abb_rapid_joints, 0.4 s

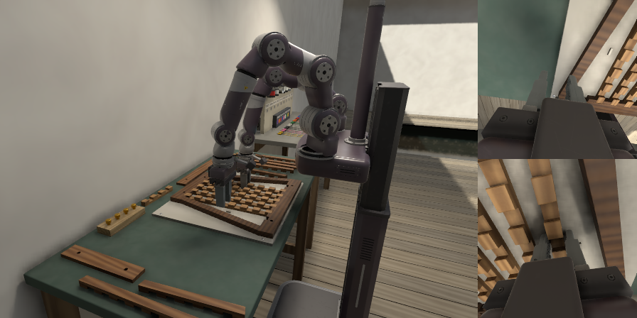R joints -35 48 22 94 -1 15 35, 377 29 25, 0 -1 -100, 1 -100 1, 29. L joints 39 11 45 101 0 23 -39, 311 390 131, 0 0 -100, 0 -100 0, 34. Torso joints 802. Base. Camera -57 1148 566, 36 -87 -33, -92 -39 1
T_ROB_R: MoveAbsJ [-34.5,48.3,22.2,94.5,-0.8,15.3,35.0], vmax, fine, tool0;
T_ROB_R: g_MoveTo 28.7;
T_ROB_L: MoveAbsJ [38.8,11.2,44.9,100.7,0.5,23.2,-39.1], vmax, fine, tool0;
T_ROB_L: g_MoveTo 33.7;
Set_torso [801.6];
Set_base [0.0,0.0,0.0];

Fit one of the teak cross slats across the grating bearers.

T_ROB_R: MoveAbsJ [-34.2,43.7,21.7,97.5,-0.6,17.4,34.4], vmax, fine, tool0;
T_ROB_L: MoveAbsJ [38.8,11.1,44.9,100.8,0.5,23.1,-39.1], vmax, fine, tool0;
